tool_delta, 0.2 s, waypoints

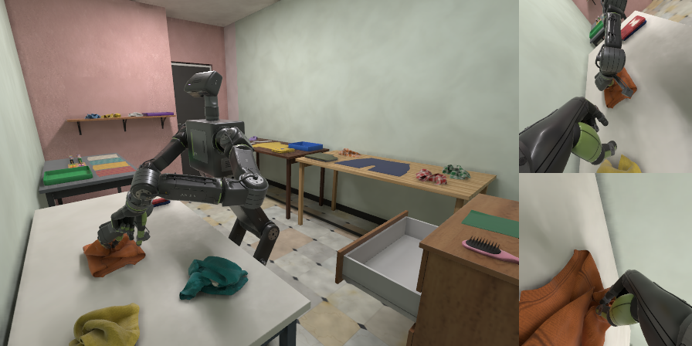R -593 531 875, -41 78 47, -75 1 -66, 0, tips 18 39 125, 16 53 126, 6 45 63, -10 43 56, -22 42 51. L -387 393 686, -8 100 -6, 79 2 -61, 18, tips 14 -24 124, 15 -69 125, 6 -43 75, -10 -41 66, -21 -39 60. Base. Camera 1370, -1 27 96, 100 2 0

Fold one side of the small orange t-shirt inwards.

R506500497t503540477i509460475m500500500r500500500l500500500 L500500500500500500501t500500500i500500500m500500500r500500500l500500500 B500500500
